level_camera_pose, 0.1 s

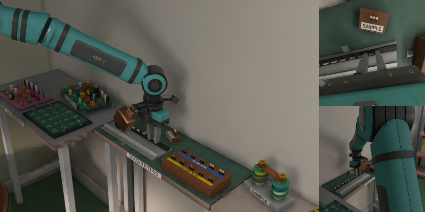R -13 737 1173, 0 100 0, 68 0 -73, 22. Base. Camera 764, 0 46 89, 100 -1 0
R497684543500600500568500427022 B500500500

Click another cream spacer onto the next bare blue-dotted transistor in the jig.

R497684543500600500568500427008
